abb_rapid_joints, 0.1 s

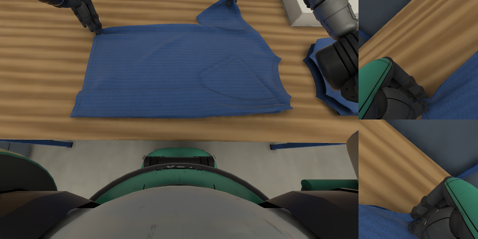R joints 85 27 -55 63 -135 70 -152, 748 -191 44, 1 1 -100, 100 0 1, 0, tips 15 37 123, 22 49 125, 4 47 126, -12 47 122, -28 49 110. L joints -48 121 50 97 75 -43 47, 630 306 21, 0 0 -100, -100 0 0, 0, tips 15 -37 124, 21 -51 126, 3 -47 124, -13 -47 122, -28 -49 109. Torso joints 146. Base. Head 0 58. Camera 171 0 352, 29 0 -96, 0 -100 0
T_ROB_R: MoveAbsJ [85.0,27.1,-54.8,63.3,-134.9,70.1,-151.7], vmax, fine, tool0;
T_ROB_R: g_MoveTo 0.0;
T_ROB_R: Set_thumb [15.1,36.7,123.3];
T_ROB_R: Set_index [21.8,48.9,125.2];
T_ROB_R: Set_middle [4.3,47.1,125.7];
T_ROB_R: Set_ring [-12.5,46.6,122.0];
T_ROB_R: Set_little [-27.9,48.6,109.6];
T_ROB_L: MoveAbsJ [-48.0,121.0,49.6,97.2,74.6,-43.0,46.9], vmax, fine, tool0;
T_ROB_L: g_MoveTo 0.0;
T_ROB_L: Set_thumb [15.2,-37.5,124.2];
T_ROB_L: Set_index [21.2,-50.8,125.8];
T_ROB_L: Set_middle [2.9,-47.3,124.2];
T_ROB_L: Set_ring [-12.5,-46.7,122.0];
T_ROB_L: Set_little [-27.9,-49.0,109.2];
Set_torso [146.1];
Set_base [0.0,0.0,0.0];
Set_head [0.0,58.1];

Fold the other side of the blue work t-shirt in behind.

T_ROB_R: MoveAbsJ [85.9,29.8,-54.2,69.4,-133.6,74.6,-149.9], vmax, fine, tool0;
T_ROB_R: Set_thumb [21.0,76.3,101.1];
T_ROB_R: Set_index [17.8,25.5,113.0];
T_ROB_R: Set_middle [5.2,34.8,118.5];
T_ROB_R: Set_little [-27.8,48.5,109.6];
T_ROB_L: MoveAbsJ [-46.6,120.0,49.7,98.5,75.0,-44.3,46.4], vmax, fine, tool0;
T_ROB_L: Set_thumb [20.6,-79.2,100.3];
T_ROB_L: Set_index [18.2,-24.8,112.1];
T_ROB_L: Set_middle [4.8,-37.6,118.0];
T_ROB_L: Set_ring [-12.5,-46.6,122.1];
T_ROB_L: Set_little [-27.8,-49.5,109.1];
Set_base [-0.2,-0.1,0.0];
